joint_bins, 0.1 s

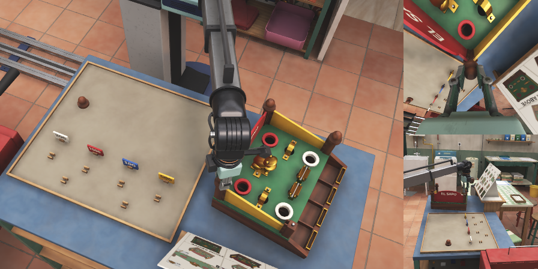R joints 66 101 200 200 0 -101 -102, 394 -773 191, 0 0 -100, 59 -81 0, 25. Torso joints 628. Base. Camera 468 -1203 1147, -16 48 -86, 93 37 4

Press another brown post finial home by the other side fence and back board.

128 127 128 128 128 129 128 38 128 128 128 128
